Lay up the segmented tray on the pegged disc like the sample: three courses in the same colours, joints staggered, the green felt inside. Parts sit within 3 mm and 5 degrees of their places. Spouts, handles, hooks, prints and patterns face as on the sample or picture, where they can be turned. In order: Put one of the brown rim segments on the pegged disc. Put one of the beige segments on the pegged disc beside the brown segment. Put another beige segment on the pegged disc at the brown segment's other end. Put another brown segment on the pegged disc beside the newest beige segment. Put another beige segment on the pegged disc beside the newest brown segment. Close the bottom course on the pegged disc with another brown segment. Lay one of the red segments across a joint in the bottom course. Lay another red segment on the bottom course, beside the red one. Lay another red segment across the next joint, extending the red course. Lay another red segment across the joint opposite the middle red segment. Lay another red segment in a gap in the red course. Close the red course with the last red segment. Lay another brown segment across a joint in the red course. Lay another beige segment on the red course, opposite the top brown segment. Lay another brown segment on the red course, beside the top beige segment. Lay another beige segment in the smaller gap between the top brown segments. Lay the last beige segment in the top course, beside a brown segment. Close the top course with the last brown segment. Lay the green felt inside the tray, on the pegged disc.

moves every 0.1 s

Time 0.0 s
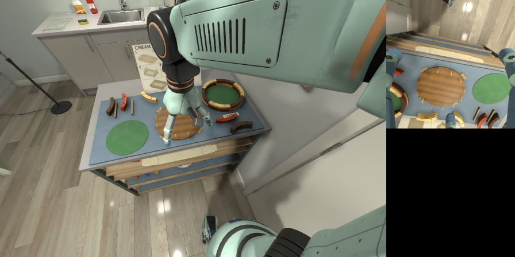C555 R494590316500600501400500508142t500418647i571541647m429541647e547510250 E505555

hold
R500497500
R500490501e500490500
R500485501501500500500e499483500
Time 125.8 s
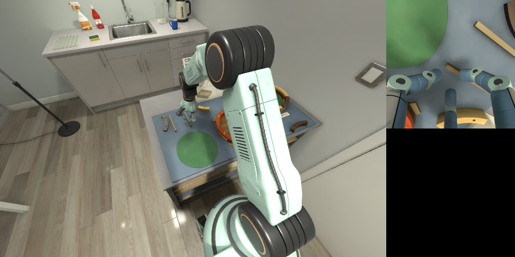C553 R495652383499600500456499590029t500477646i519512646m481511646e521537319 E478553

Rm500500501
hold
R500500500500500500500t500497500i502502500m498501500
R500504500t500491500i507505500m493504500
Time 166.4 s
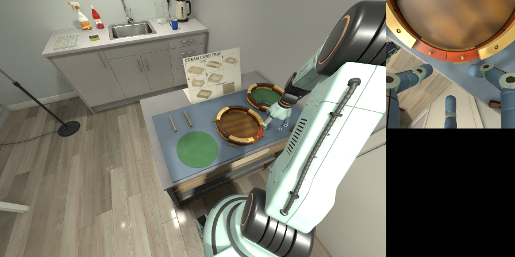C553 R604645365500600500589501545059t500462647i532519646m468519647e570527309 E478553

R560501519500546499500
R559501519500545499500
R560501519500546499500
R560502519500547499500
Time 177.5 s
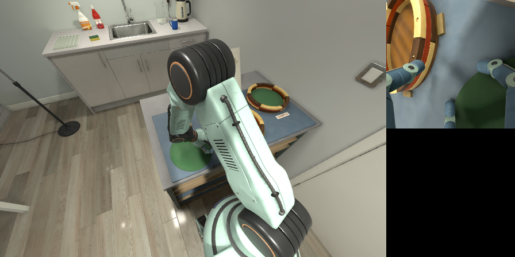C553 R524665352566569527436572474083t500450646i543524647m457523647e504541313 E478553

R474501490i500502500m500503500
R474501490
R475500490i500503500m500504500
R474500490m500505500
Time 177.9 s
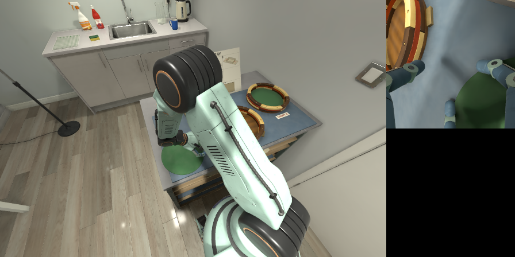C553 R513665348566570528436572474083t500450646i543524647m457524647e498542309 E478553

R474501490i500503500
R475501490m499504500
R477501491
R481501493i500503500m499505500
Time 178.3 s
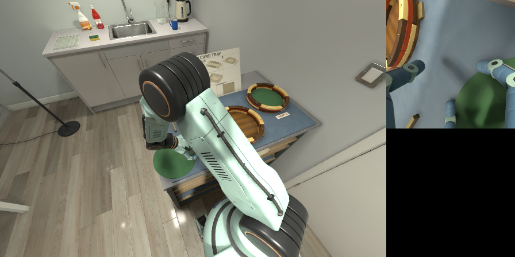C553 R503665343566569527436572474083t500450646i543524647m457524647e492544305 E478553

R486500495
R493496498
R498491500
R495486498500500499500i500499500m499501500
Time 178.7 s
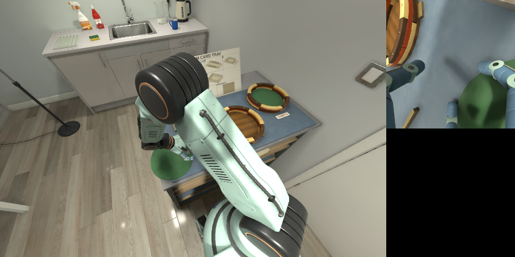C553 R500662342566570527436572474085t500450646i543527647m457528647e491543303 E478553

R485485494500500498500m500498500
R469492488501500497500i500498500m500497500
R456500482502500496500
R450504480502500496500
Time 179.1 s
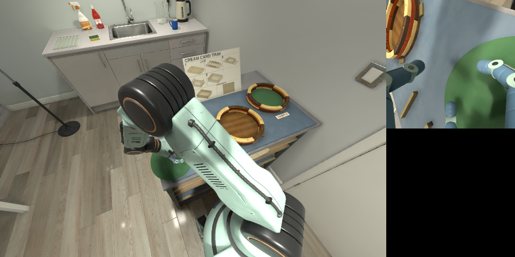C553 R485660336570566529439575475084t500450646i543525647m457526647e485545298 E478553

R448504479501500496500
R447504478501500496500
R447504479502500496500
R447505479502500496500
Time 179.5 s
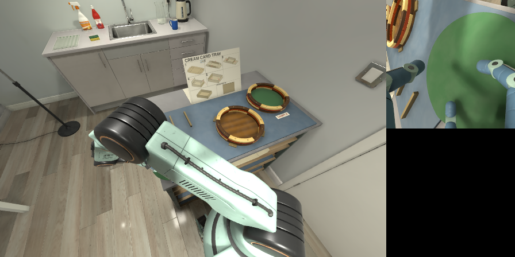C553 R461661327574560530444580477084t500450646i543525647m457525647e472558290 E478553

R451504480501500496500
R459503483501500497500
R467503487501500498500
R477503491501500499500
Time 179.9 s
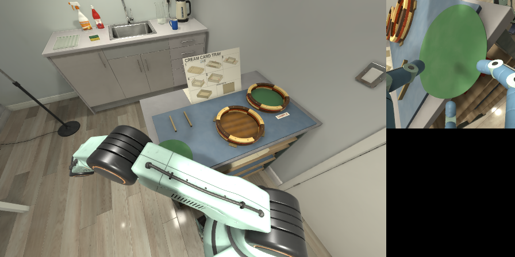C553 R444662319576557531448582479084t500450646i543525647m457525647e463572284 E478553

R484502494501500499500
R492500497
hold
R500500500
hold
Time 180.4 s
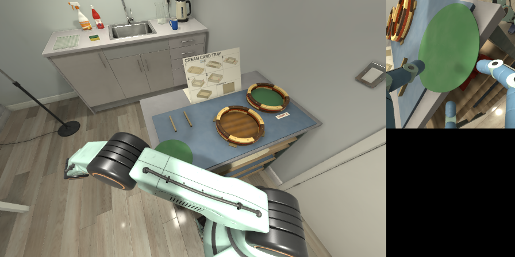C553 R441662318577556531448583479084t500450646i543525647m457525647e461577283 E478553

R500501500t500506500i495497500m505497500
R500505500500500499500t500512500i490494500m510494500
R500510500t500512500i490494500m510494500
R500518499501499498500t500512500i490494500m510494500
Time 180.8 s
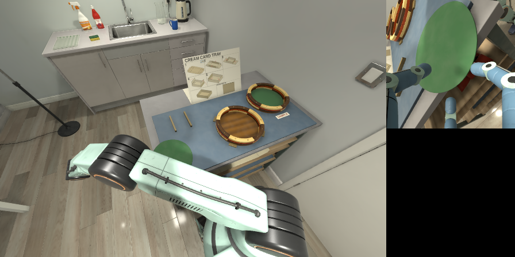C553 R441665318577555531449584479063t500462647i534520647m465520647e460579283 E478553

R501524498501499497500i493496500m507496500
R501528498501500497500t500502499i497498499m504498499
R503526499501500497500t500504500i496498500m504497500
R509517502501500498500t500502500i497499499m503498499
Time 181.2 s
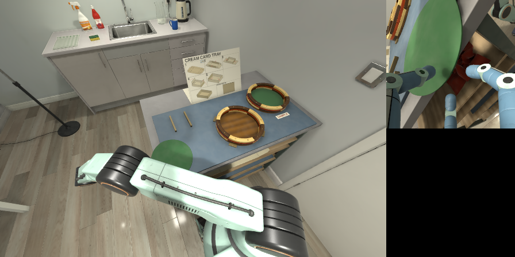C553 R442676318580550532454586480049t500468646i529517646m472517647e458590282 E478553

R514506505i497499500
R514501505i499499500m502499500
R510499504t500501500i498498500m502499500
R505500502i499499500m501499500
